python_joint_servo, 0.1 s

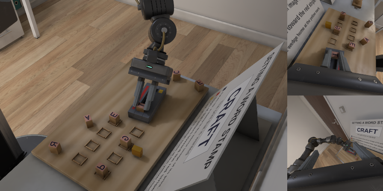R joints 169 41 -135 144 -8 -12 -12, 401 -78 478, 57 75 -33, 67 -66 -34, 110. L joints 93 29 -117 85 -26 27 -114, 588 82 61, -3 -69 -73, -100 4 0, 23. Torso joints 681. Camera 836 -460 680, -29 65 -70, 92 38 -3
right.servo_j([2.957, 0.710, -2.355, 2.510, -0.142, -0.208, -0.213])
right.gripper.move(0.110)
left.servo_j([1.620, 0.501, -2.040, 1.485, -0.450, 0.475, -1.992])
left.gripper.move(0.023)
torso.move(0.681)

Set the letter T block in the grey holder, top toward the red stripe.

left.servo_j([1.619, 0.503, -2.040, 1.487, -0.448, 0.472, -1.994])
left.gripper.move(0.044)
